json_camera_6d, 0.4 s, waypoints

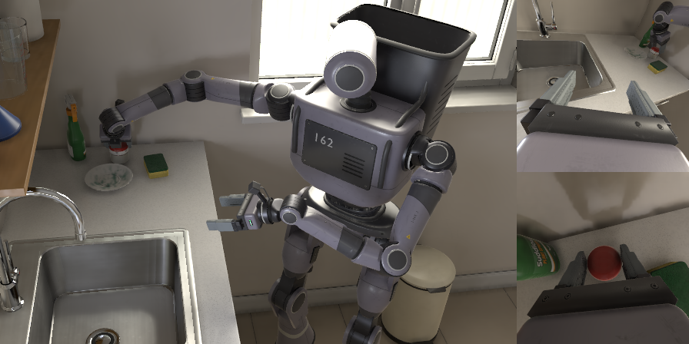R -464 -96 2125, -11 29 95, 99 -3 12, 61. L -106 109 1700, -93 6 37, 27 -56 78, 94. Camera 1229, 4 -82 -58
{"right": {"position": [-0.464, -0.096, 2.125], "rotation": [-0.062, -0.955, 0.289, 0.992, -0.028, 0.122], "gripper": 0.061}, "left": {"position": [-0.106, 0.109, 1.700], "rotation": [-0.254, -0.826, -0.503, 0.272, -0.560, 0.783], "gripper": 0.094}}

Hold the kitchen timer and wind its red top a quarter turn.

{"right": {"position": [-0.465, -0.096, 2.126], "rotation": [-0.059, -0.955, 0.290, 0.992, -0.023, 0.124], "gripper": 0.051}, "left": {"position": [-0.107, 0.109, 1.701], "rotation": [-0.256, -0.826, -0.502, 0.272, -0.560, 0.783], "gripper": 0.094}}
